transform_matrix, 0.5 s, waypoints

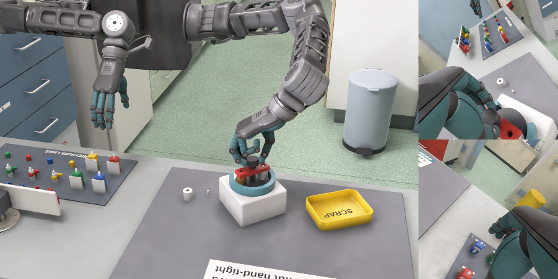R 451 89 177, 0 0 -100, 100 0 0, 96, tips 15 -12 123, 21 106 124, 4 106 125, -13 107 122. L 538 465 147, -1 1 -100, -20 98 1, 21, tips 15 -30 124, 24 -66 125, 6 -67 125, -10 -41 59. Camera 1470 642 753, -83 -25 -50, -27 96 -3
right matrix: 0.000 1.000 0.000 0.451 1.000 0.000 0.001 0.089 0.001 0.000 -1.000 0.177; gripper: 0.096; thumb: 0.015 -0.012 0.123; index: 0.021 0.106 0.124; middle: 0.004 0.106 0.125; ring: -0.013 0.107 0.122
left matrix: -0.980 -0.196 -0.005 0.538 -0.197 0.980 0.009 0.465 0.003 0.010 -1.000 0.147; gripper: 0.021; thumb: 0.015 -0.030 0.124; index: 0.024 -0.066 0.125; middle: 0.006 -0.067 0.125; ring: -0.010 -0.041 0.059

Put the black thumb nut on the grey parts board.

right matrix: 0.000 1.000 0.000 0.451 1.000 0.000 0.000 0.089 0.000 0.000 -1.000 0.178
left matrix: -0.415 -0.910 -0.003 0.538 -0.910 0.415 -0.003 0.465 0.004 0.002 -1.000 0.146; gripper: 0.007; thumb: 0.017 -0.047 0.118; index: 0.022 -0.056 0.123; middle: 0.006 -0.058 0.121; ring: -0.010 -0.042 0.056
